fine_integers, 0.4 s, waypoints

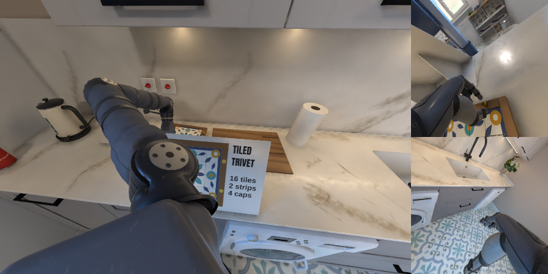R 425 -438 278, 0 0 -100, 100 0 0, 96, tips 15 -12 123, 21 106 124, 4 106 125, -13 107 122, -28 104 102. L 104 629 52, 0 0 -100, 36 93 0, 11, tips 16 -28 124, 16 -64 126, 7 -45 64, -10 -42 56, -22 -41 51. Base. Head 66 43. Camera 84 76 597, 30 67 -68, 91 -41 0
42505,-43846,27781,-22204,-22221,-1,9600,1493,-1204,12306,2112,10564,12424,394,10632,12533,-1255,10668,12163,-2816,10435,10223,10443,62950,5248,-5682,-30877,31,1142,1579,-2789,12406,1595,-6388,12575,688,-4474,6353,-984,-4241,5641,-2186,-4125,5124,0,0,0,11505,7516

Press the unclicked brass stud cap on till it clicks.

42497,-43842,27781,-22201,-22221,-8,9600,1492,-1200,12307,2113,10562,12425,393,10631,12533,-1256,10666,12164,-2816,10434,10224,9875,61642,6016,-5686,-30886,31,1330,1499,-2721,12483,1514,-6762,12497,670,-4466,7152,-984,-4041,6341,-2100,-3933,5620,-1,-1,0,11499,7516
